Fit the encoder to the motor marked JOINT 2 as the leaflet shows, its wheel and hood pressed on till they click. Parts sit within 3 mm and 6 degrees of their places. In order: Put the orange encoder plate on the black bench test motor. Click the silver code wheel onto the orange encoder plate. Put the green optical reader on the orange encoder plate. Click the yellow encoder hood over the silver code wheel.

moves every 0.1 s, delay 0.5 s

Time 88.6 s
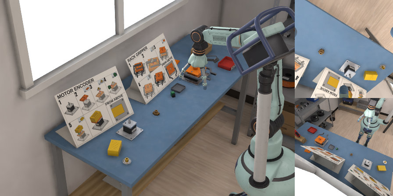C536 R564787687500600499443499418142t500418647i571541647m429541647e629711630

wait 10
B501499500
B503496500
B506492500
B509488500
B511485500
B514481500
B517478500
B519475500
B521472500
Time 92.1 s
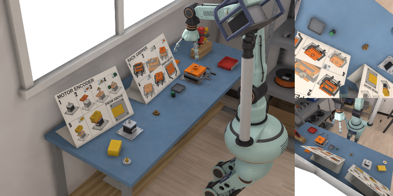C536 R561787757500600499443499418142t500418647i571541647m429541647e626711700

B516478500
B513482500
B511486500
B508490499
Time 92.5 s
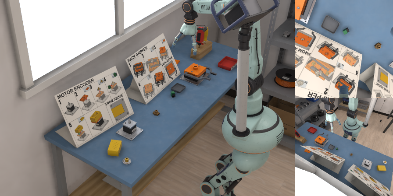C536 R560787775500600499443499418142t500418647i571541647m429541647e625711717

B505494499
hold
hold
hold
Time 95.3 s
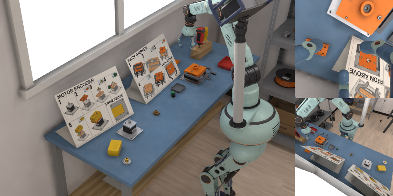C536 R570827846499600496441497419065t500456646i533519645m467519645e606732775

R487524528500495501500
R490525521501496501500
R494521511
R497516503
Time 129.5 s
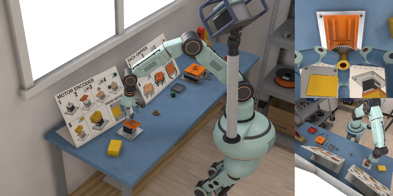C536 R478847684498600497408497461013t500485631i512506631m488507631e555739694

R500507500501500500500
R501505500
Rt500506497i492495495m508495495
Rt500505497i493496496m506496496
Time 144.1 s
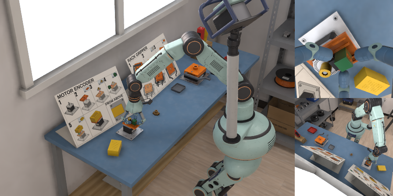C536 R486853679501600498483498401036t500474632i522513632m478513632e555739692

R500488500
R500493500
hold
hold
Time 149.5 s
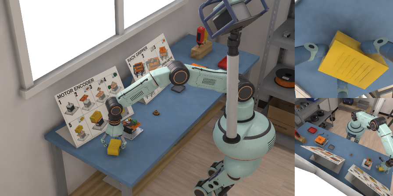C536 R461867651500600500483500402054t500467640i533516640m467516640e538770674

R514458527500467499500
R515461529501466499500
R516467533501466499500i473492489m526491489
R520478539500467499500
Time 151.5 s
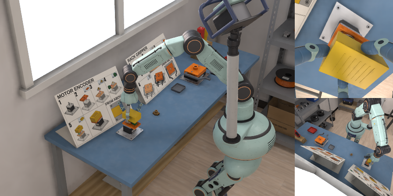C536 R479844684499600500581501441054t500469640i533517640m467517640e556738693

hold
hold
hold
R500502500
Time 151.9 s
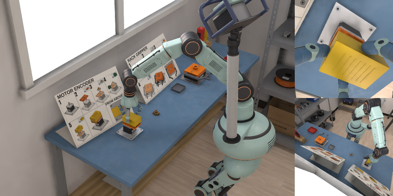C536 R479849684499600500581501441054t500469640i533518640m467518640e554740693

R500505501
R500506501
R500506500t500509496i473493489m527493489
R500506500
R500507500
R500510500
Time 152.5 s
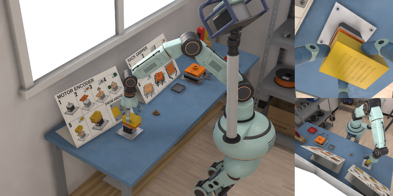C536 R479849684499600500581501441054t500469640i533518640m467518640e554740693

R500510499
R500506499t500511495i476487490m524487490
R501501500
R500497500
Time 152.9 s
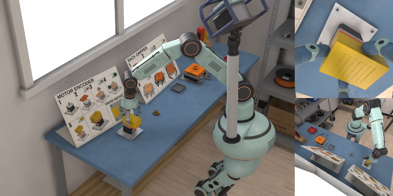C536 R479851685499600500581501441054t500469639i532518640m467518640e553741693

R500494500
R500494500
hold
hold
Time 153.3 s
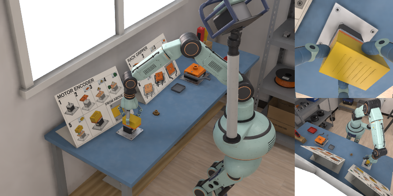C536 R479852685499600500581501441054t500469639i533518639m467517639e553742693

R500499500t500507498i487494496m513494496
R500502500t500500499i499500500m501500500
Rt500498503i502501503m498501503
R500500500t500498504i503502505m497502505
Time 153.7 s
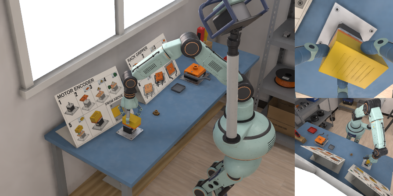C536 R479851684499600500581501441054t500468639i533517640m467516640e554741693

R500496500t500492507i508505506m492505506
R500491500t500483505i511508504m489508504
R500485500t500484503i508506502m492507502
R501479500t500490500i504504500m496504500
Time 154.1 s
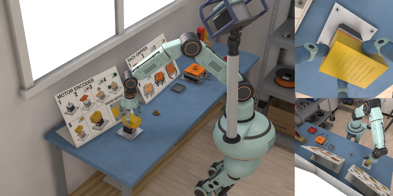C536 R479851684499600500581501441057t500467640i534517640m465517641e553741693

R501471500
R501465500
R500465500t500499500
R500470500
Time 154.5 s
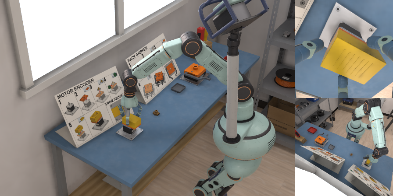C536 R478848685499600500581501441081t500454647i544524647m456523647e554740693

R500479500
R500486500
R500494500
hold
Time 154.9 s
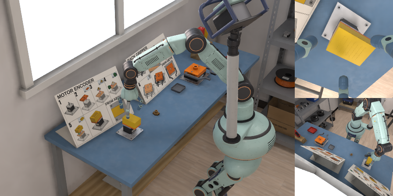C536 R479835685498600500581501441089t500448647i546526647m454526647e559736693

R500500500
hold
hold
hold
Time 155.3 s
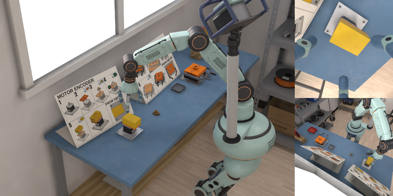C536 R479826685499600500581501441090t500447647i546526647m454526647e562733694

hold
hold
hold
hold
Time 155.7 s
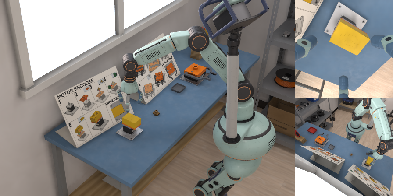C536 R479826685499600500581501441090t500447647i546526647m454526647e562733694

hold
hold
hold
hold
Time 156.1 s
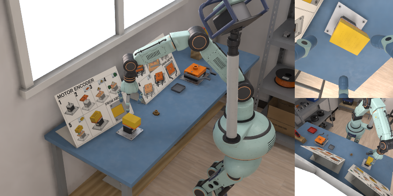C536 R479826685499600500581501441090t500447647i546526647m454526647e562733694

done
